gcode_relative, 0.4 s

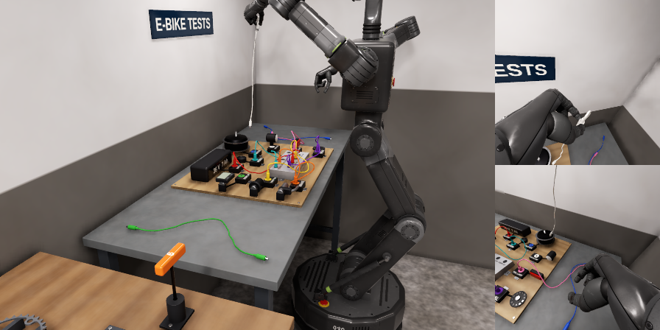R 236 -404 1084, -2 46 -89, 100 5 0, 11, tips 15 29 125, 15 65 126, 6 44 74, -10 41 66, -21 39 60. L 506 -193 1416, -1 -70 -71, -100 1 0, 1, tips 14 -36 124, 16 -57 125, 7 -45 63, -10 -43 56, -22 -42 51. Base. Camera -114 1562 1421, 34 -87 -35, -93 -36 -2

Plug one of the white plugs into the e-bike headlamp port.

T1 G91 G1 X0.0 Y0.0 Z0.0 A0.0 B0.0 C0.0 S11.0
T2 G91 G1 X13.0 Y-46.7 Z-58.4 A0.0 B0.0 C0.0 S0.0
T2 M100 (thumb) 0.1 2.6 1.0
T2 M100 (index) -0.1 -3.0 1.1
